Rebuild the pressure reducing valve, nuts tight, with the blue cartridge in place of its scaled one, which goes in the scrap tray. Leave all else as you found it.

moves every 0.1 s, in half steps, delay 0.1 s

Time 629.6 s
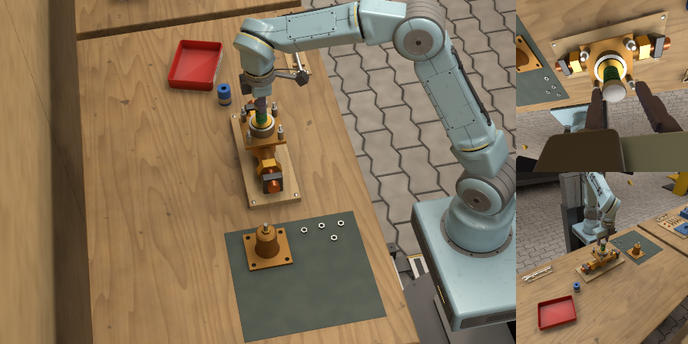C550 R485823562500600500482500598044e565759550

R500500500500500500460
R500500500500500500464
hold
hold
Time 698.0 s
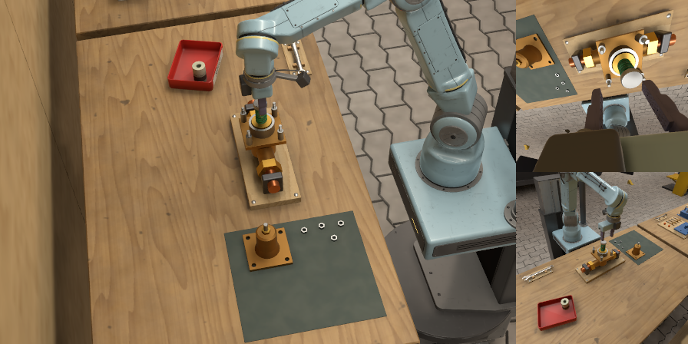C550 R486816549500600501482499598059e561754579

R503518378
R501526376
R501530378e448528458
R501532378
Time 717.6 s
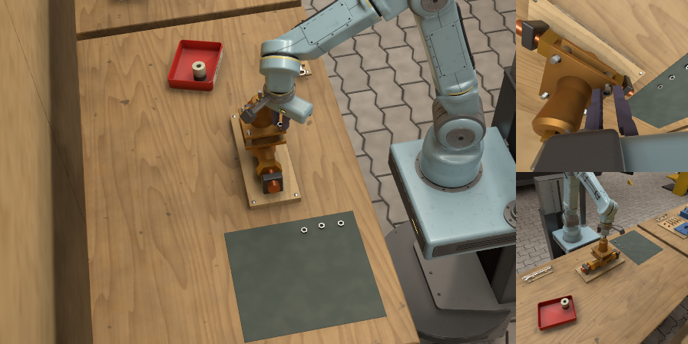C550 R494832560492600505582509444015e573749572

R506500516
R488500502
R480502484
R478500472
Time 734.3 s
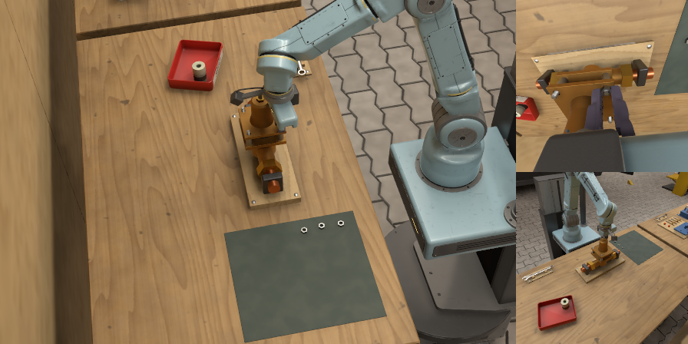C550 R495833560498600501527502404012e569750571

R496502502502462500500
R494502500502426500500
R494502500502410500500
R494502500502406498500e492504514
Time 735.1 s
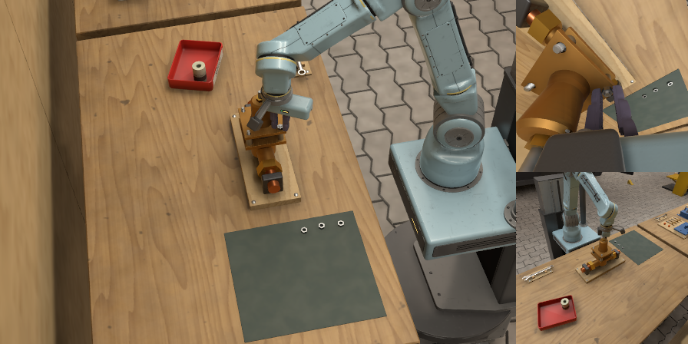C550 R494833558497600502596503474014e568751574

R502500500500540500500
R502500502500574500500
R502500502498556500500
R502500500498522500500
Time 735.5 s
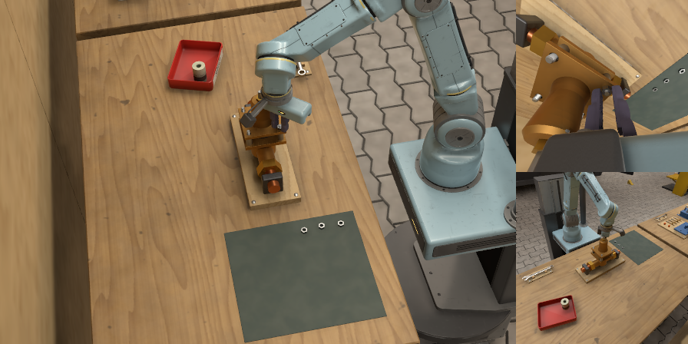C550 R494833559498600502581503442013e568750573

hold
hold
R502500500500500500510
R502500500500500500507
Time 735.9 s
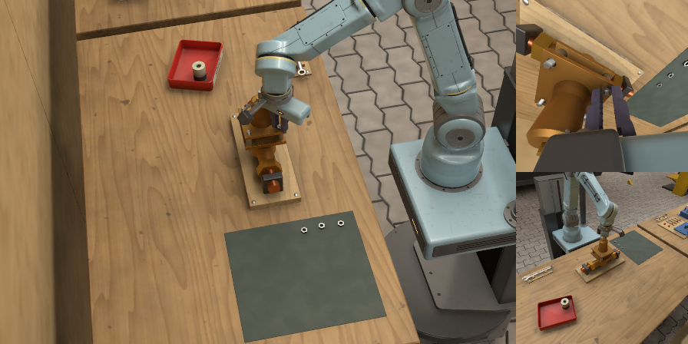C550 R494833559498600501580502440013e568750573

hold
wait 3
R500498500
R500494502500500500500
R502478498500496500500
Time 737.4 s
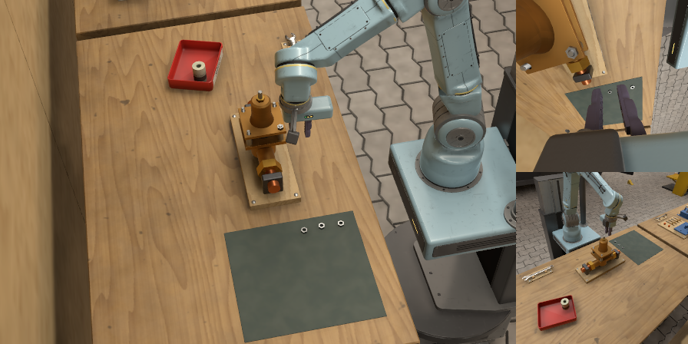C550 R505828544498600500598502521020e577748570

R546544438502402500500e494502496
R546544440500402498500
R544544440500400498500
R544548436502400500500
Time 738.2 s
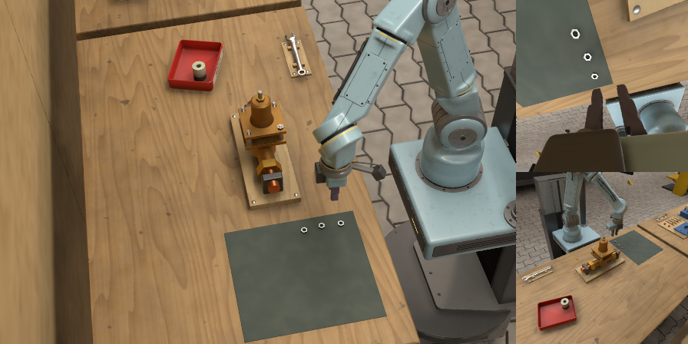C550 R525851517498600500484500599020e569751566

R514556484500472500500
R504536496
R500518498
R500508500498500500500e490504504
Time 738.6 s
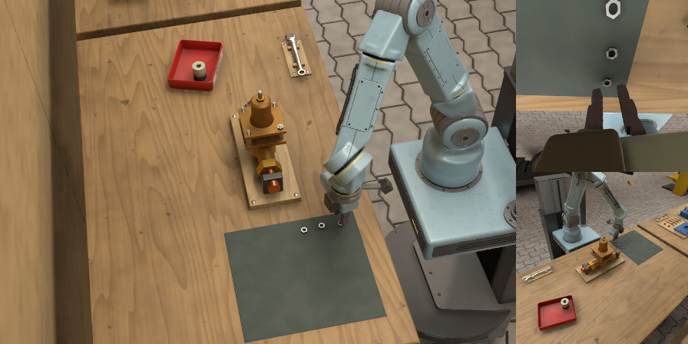C550 R529863512498600500458500591020e559755562

R500504502e492502504
R498502502e496500500
Re498502500
hold
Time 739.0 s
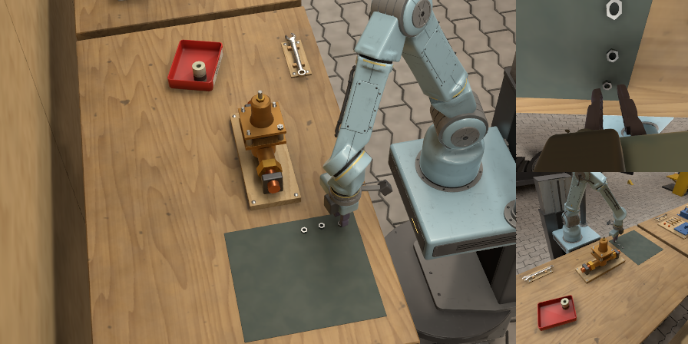C550 R529864512499600499458500591020e557755562

R500500500
hold
hold
R502510500
R502518500
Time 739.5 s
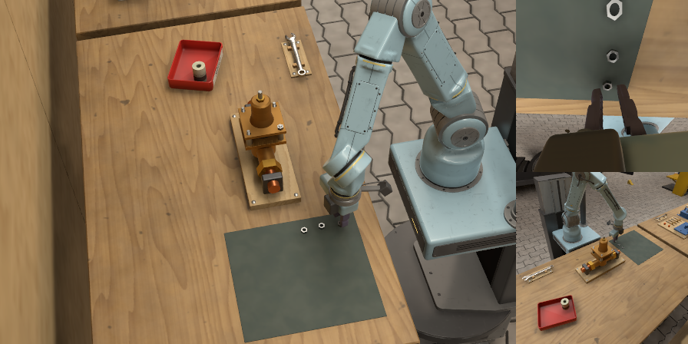C550 R529864512499600499458500591020e558755562

R500518502
R498512504
hold
R500502502502500502500
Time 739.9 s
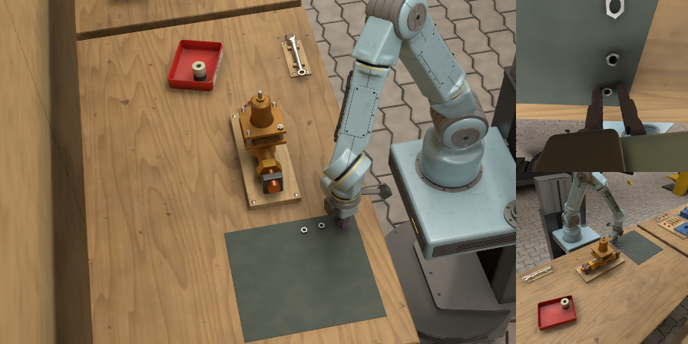C550 R529868512499600499458501591020e555756561

R500500500502500502488
R500500500500500500500
R500500500
hold
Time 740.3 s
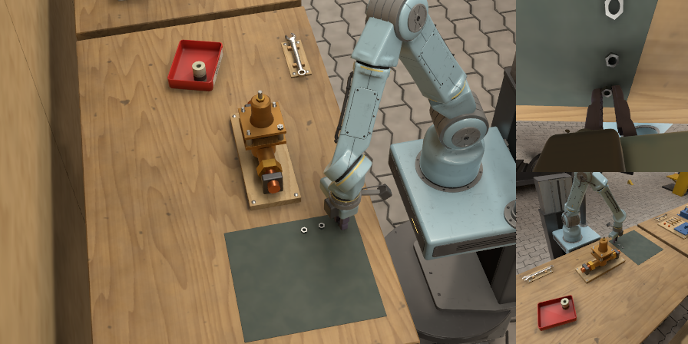C550 R529868512498600499458500591012e555756561

hold
hold
R500500500500500500490
hold
hold
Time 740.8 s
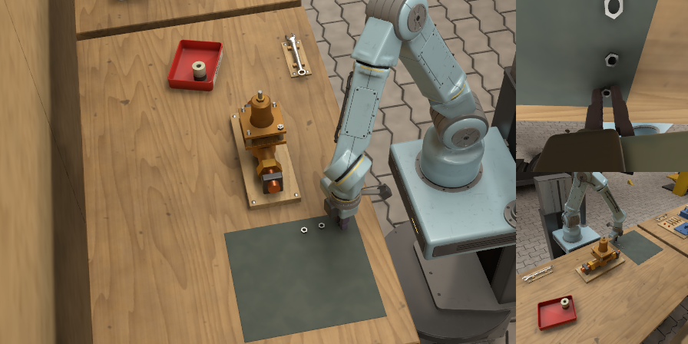C550 R529868512498600499458500591012e555756561

hold
hold
R498476504
R492450514500502500500
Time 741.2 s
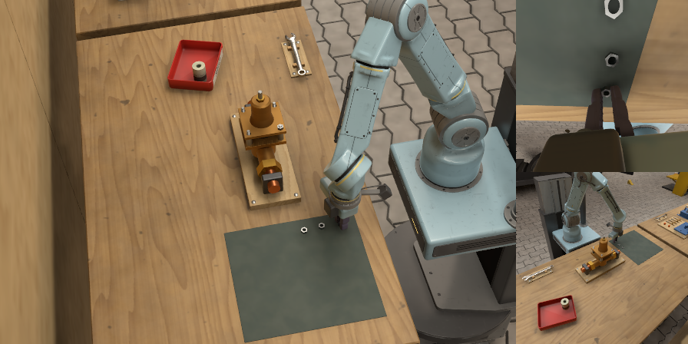C550 R528866513498600499458500591012e557756562

R480428536500504500500
R468418558500506498500
R458418578498510498500
R452426588498512500500
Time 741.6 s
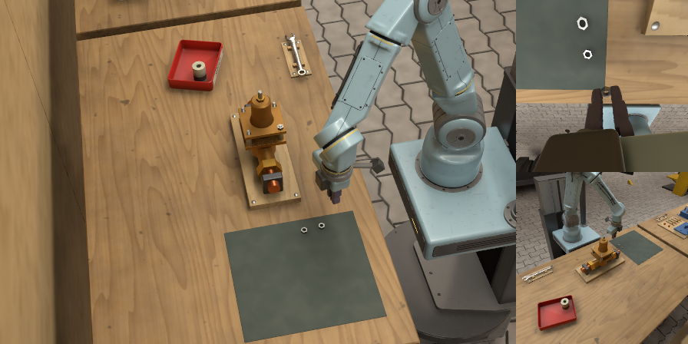C550 R522849525498600499463500593012e570750570

R448434590500510500500
R448436592500510500500
R446438594500510500500
R445438596500512500500
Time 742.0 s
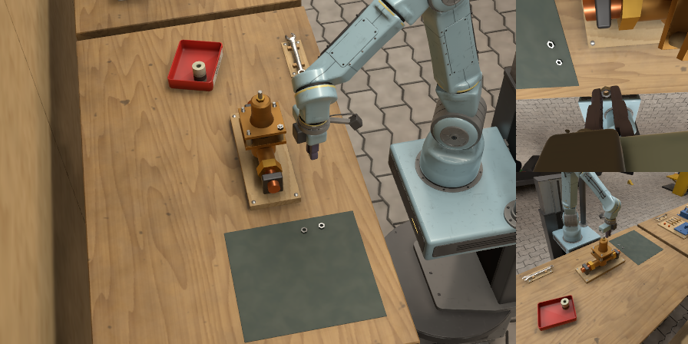C550 R510834545498600498470501595012e578748574

R445440596500512500500
R448444594500510500500
R448456592498510500500
R452476586498510500500e470510538
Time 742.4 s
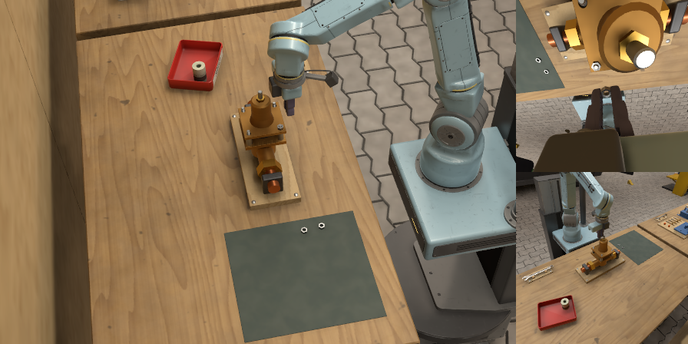C550 R498822566498600498478502598012e576748579

R466508562500508500500
R480534536
R492534512500502500500
R498520502
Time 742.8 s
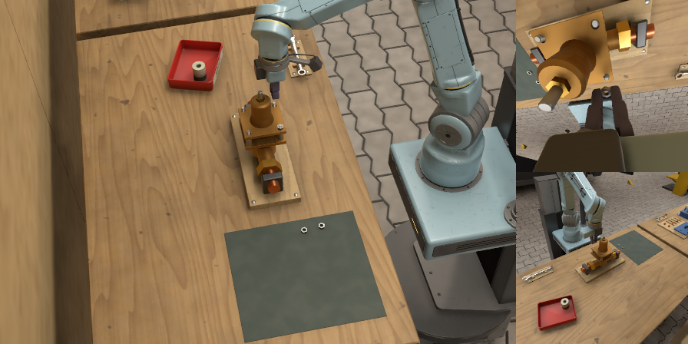C550 R493826575498600497482502598012e571750585

R500510498
R500506498
hold
R500502500
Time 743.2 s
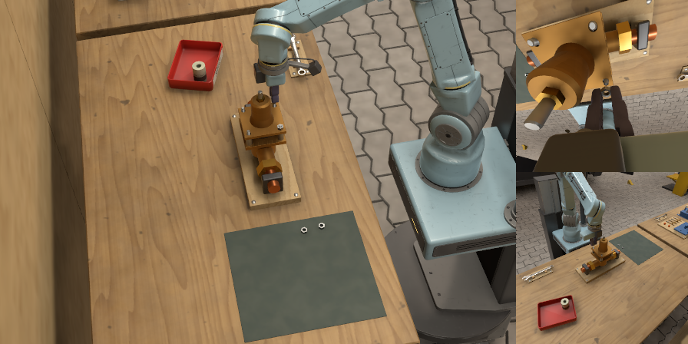C550 R493828575498600497482502598012e570750585

hold
hold
hold
R500506500
R500514500
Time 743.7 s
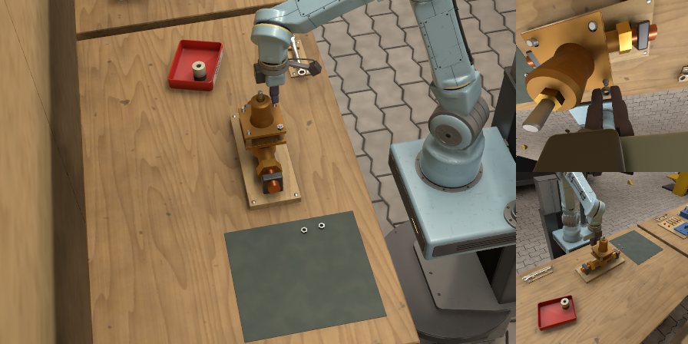C550 R493829575498600497482502598012e570751585

R500516500
R500512500
R500508500
R498508500502508500500
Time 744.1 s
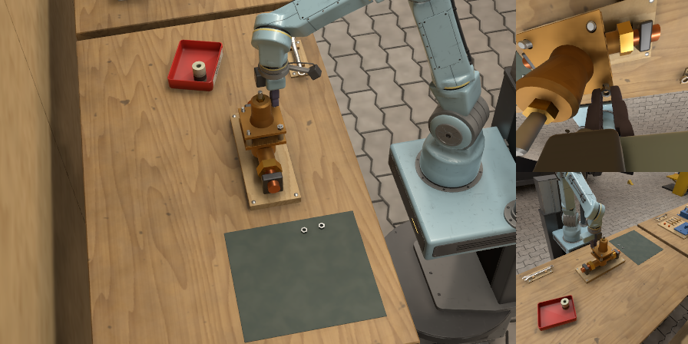C550 R493831575498600497482502598012e569751585

R498506500500544498500
R496504500498582498500
R496504500498600498500
R496504502498604496500
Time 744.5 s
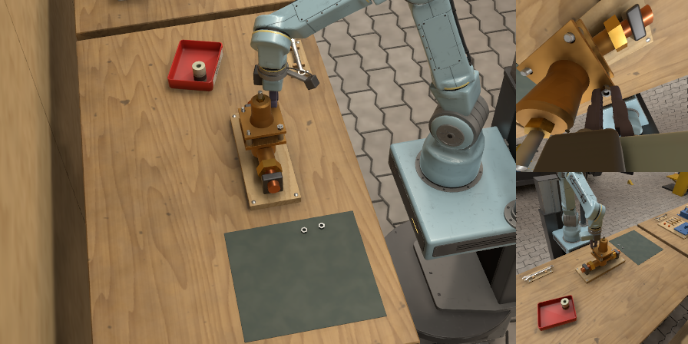C550 R492832575498600498533502594012e568751583

R496504502498606496500
R496504502498606496500
R498504504498604498500e496502496
R498504504498606498500
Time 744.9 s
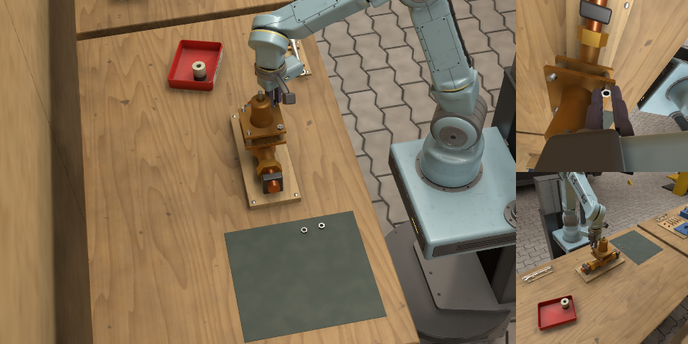C550 R491832576498600499590502543012e568751581

R498500502498578498500
R500496500500534498500
R500494500500508498500
hold
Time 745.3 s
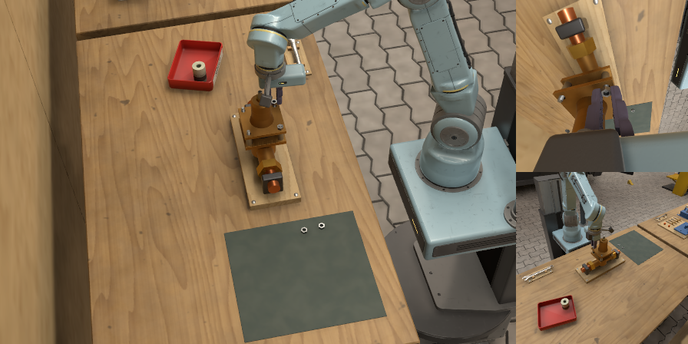C550 R491832576499600499600501509012e567751580

hold
R498496498500500500510
R496498498500492500506
R498502496498456502500
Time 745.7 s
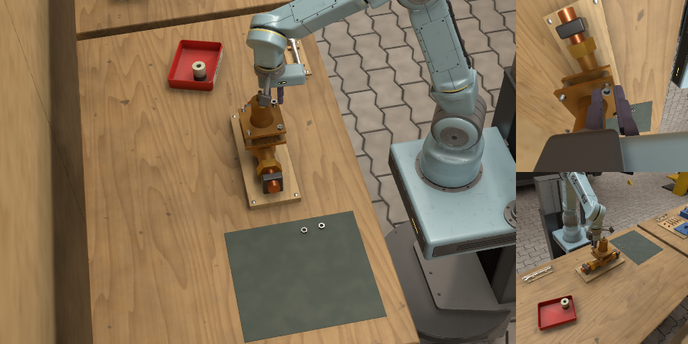C550 R490831576499600499599501512022e567751580

R500502494498418502500
R504500494500400502500
R506502496502398502497
R508502500498422504500
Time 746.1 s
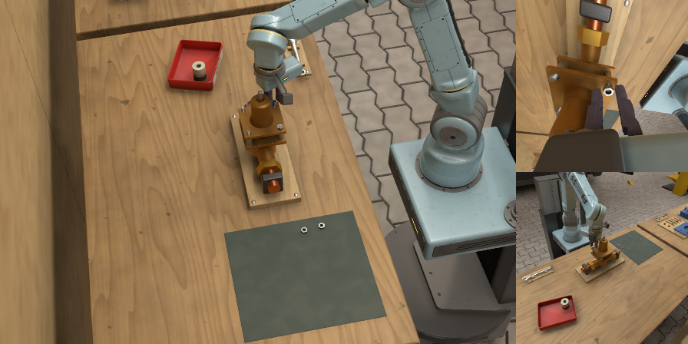C550 R491832575498600498569502573015e567751582

R506500504492466508500
R496500510492492506500
R484500518496500502500
R478500516
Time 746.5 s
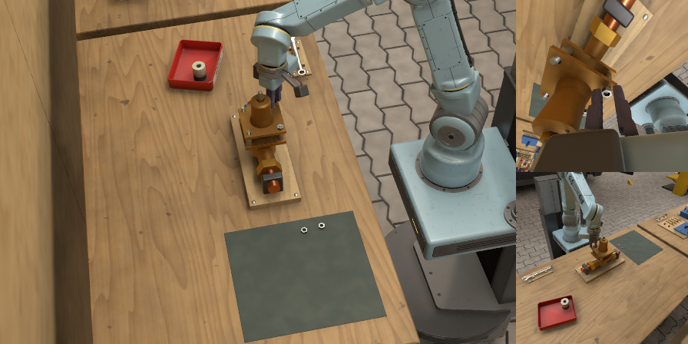C550 R490832576495600493556509582015e568751584

R484500506
R500500488
R516500480
R526500478
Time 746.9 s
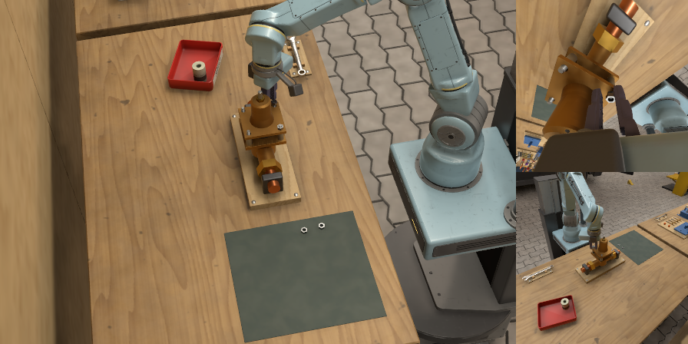C550 R489832575495600493556508582016e568751583

R530500474
R524500484
R514500496
R500500512
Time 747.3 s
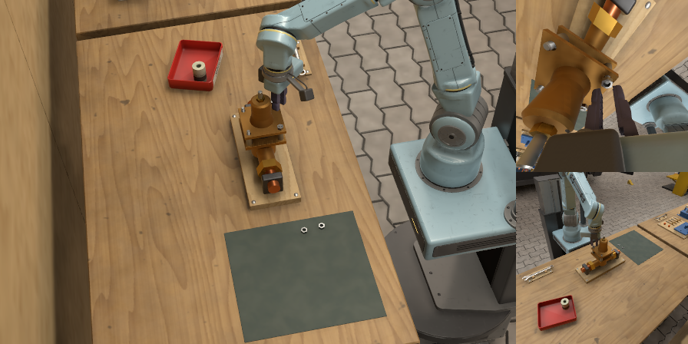C550 R494832572495600493556508582015e572750581

R486500520e488504518
R474500522
R468502526
R476502518
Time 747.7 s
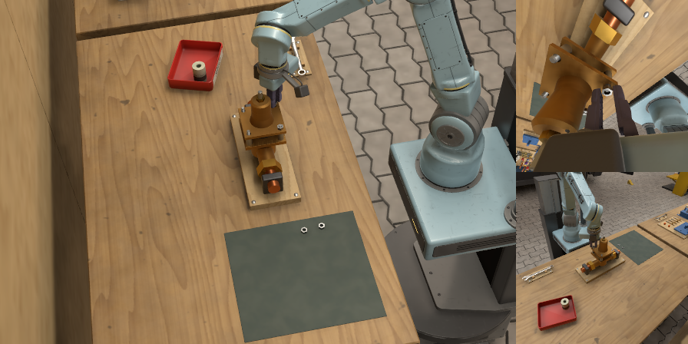C550 R491832575495600492556509582015e569751584

R484500504
R500500488
R516500480
R526500478
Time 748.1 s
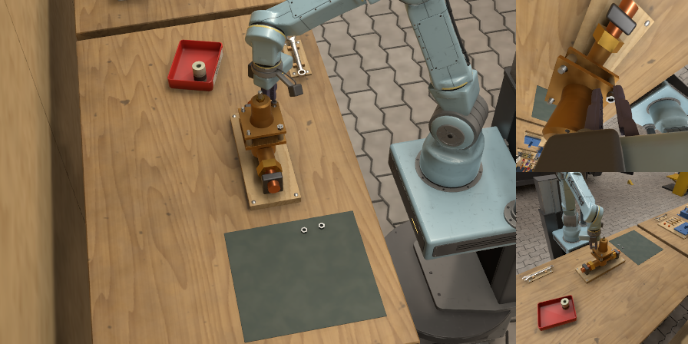C550 R489832576495600493557508582016e566752585

R530500474
R524500482
R514500494
R500500512
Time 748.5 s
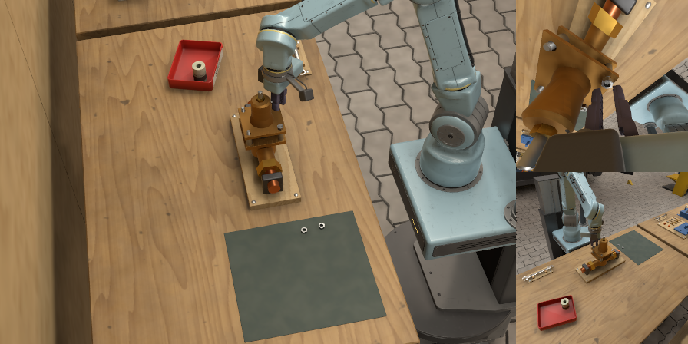C550 R494832572495600493557508582015e572750582

R486500522
R476500522
R470502526
R474502520
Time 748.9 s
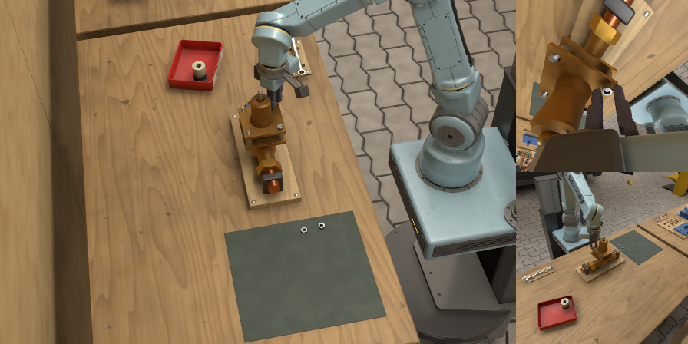C550 R491832575495600493556509582015e569751583

R484500506
R500500488
R516500480
R526500478
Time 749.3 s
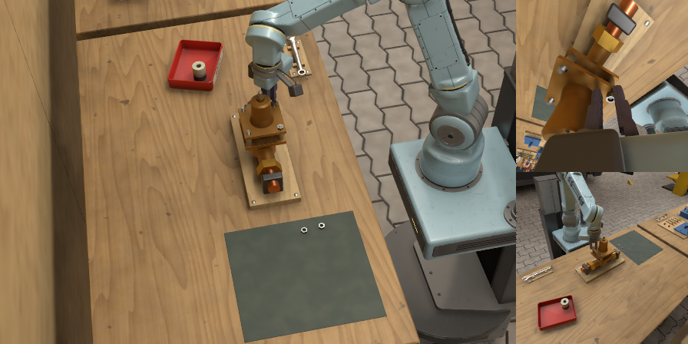C550 R489832576495600493557508582016e567751584

R530500474
R524500482
R514500494
R500500510
